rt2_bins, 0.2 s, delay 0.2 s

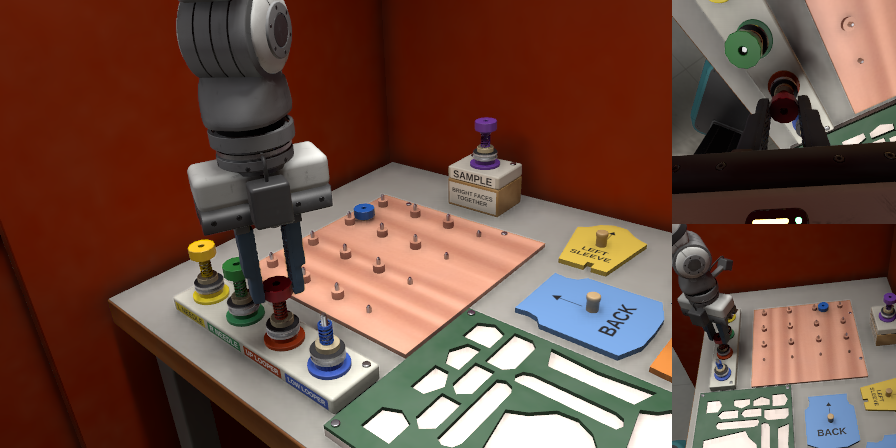R 448 -54 76, 0 -1 -100, 54 -84 0, 26. Base. Camera 7 -243 368, 86 25 -45, 23 -97 -9

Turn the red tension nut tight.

0 128 128 128 128 128 119 160 128 128 128
